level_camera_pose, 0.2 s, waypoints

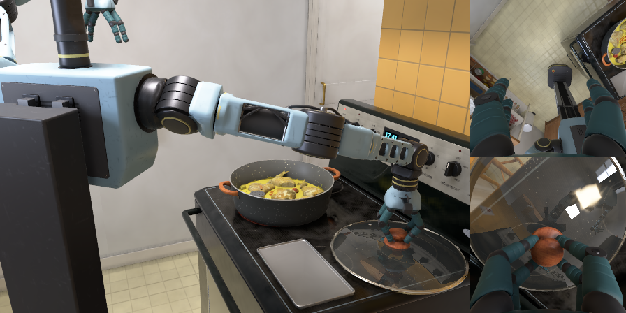R 412 556 923, -1 100 0, -97 -1 23, 24, tips 20 -20 129, 19 19 131, -19 17 130, -19 -18 130. L -408 74 1311, 0 100 0, 94 0 -34, 112, tips 19 66 131, 19 -66 131, -19 -66 131, -19 66 131. Base. Camera 1535, -1 34 94, 100 2 0
R603639481499600500403499523024t500500500i500500500m500500500r500500500 L398519578500600500594500466112t500500500i500500500m500500500r500500500 B500500500

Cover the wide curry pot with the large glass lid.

R603638481500600500403500523009t499525489i500461476m500467480r500535479 B500500501
